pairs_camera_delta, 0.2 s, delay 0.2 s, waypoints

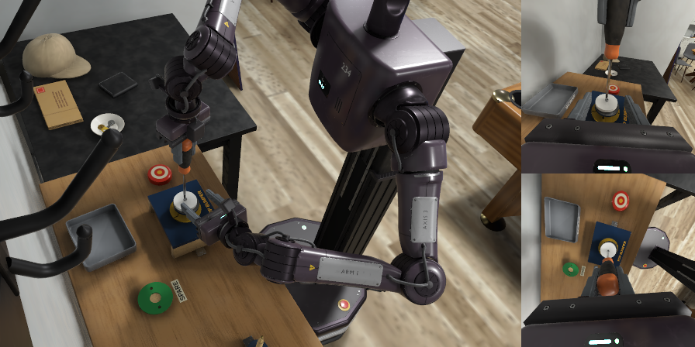R -169 -44 1022, -11 64 76, 63 -54 55, 29. L -148 67 1089, -64 -44 63, 77 -43 48, 60. Base. Camera 1047, 12 -64 -76

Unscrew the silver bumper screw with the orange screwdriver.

R: position x=+0 y=+0 z=-1 rotation rx=-6.6 ry=+35.4 rz=+41.6 grip=-29 | L: position x=+0 y=+0 z=+0 rotation rx=+0.1 ry=+0.0 rz=+0.1 | base forward=+0 left=+0 turn_left=+0.0
